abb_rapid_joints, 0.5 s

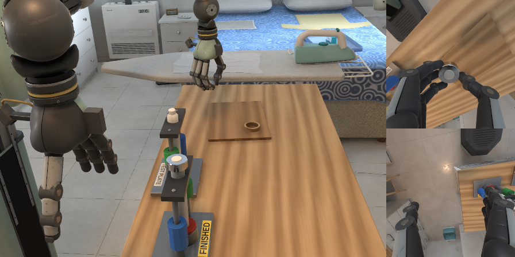R joints -12 128 13 112 -72 33 36, 434 -440 1161, 0 0 -100, 0 100 0, 126, tips 0 -75 145, 23 74 147, 0 74 147, -23 74 147. L joints 117 54 -122 110 -76 10 15, 497 319 1026, 2 1 -100, 62 78 2, 33, tips 0 23 144, 23 -22 146, 0 -28 147, -23 -12 143. Torso joints 792. Base. Camera 699 -846 1494, -20 86 -47, 98 19 -6
T_ROB_R: MoveAbsJ [-12.3,127.9,13.5,112.3,-72.4,33.0,36.4], vmax, fine, tool0;
T_ROB_R: g_MoveTo 126.1;
T_ROB_R: Set_thumb [0.0,-75.3,145.1];
T_ROB_R: Set_index [23.0,73.7,146.7];
T_ROB_R: Set_middle [0.0,73.7,146.7];
T_ROB_R: Set_ring [-23.0,73.7,146.7];
T_ROB_L: MoveAbsJ [117.4,54.0,-121.8,110.3,-75.6,10.5,14.8], vmax, fine, tool0;
T_ROB_L: g_MoveTo 33.3;
T_ROB_L: Set_thumb [0.0,23.1,144.1];
T_ROB_L: Set_index [23.0,-22.4,146.0];
T_ROB_L: Set_middle [0.0,-28.0,146.9];
T_ROB_L: Set_ring [-23.0,-12.3,143.3];
Set_torso [792.1];
Set_base [0.0,0.0,0.0];

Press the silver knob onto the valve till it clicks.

T_ROB_R: MoveAbsJ [-12.1,127.9,13.5,112.3,-72.5,33.1,36.3], vmax, fine, tool0;
T_ROB_R: Set_index [23.0,73.6,146.8];
T_ROB_R: Set_middle [0.0,73.6,146.8];
T_ROB_R: Set_ring [-23.0,73.6,146.8];
T_ROB_L: MoveAbsJ [124.2,42.1,-120.8,116.0,-73.2,18.5,52.6], vmax, fine, tool0;
T_ROB_L: g_MoveTo 18.3;
T_ROB_L: Set_thumb [0.0,2.4,136.1];
T_ROB_L: Set_index [23.0,-9.4,142.1];
T_ROB_L: Set_middle [0.0,-7.9,141.9];
T_ROB_L: Set_ring [-23.0,-11.3,143.1];
Set_torso [790.8];
